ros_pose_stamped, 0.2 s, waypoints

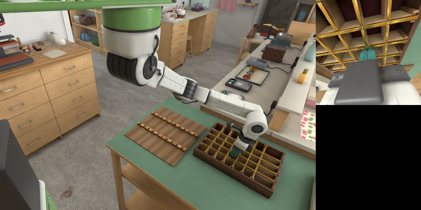R 803 -89 868, -7 15 -99, -90 -43 0, 4. Base. Camera 151 -480 1616, 39 71 -59, 89 -45 4
pose: {position: {x: 0.8029, y: -0.0894, z: 0.8680}, orientation: {x: -0.843, y: 0.531, z: 0.072, w: 0.046}}
gripper: {position: 0.0039}
base: {forward: 0.0000, left: 0.0000, turn_left: 0.000}

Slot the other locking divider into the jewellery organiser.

pose: {position: {x: 0.8031, y: -0.0893, z: 0.8667}, orientation: {x: -0.843, y: 0.531, z: 0.071, w: 0.045}}
gripper: {position: 0.0179}
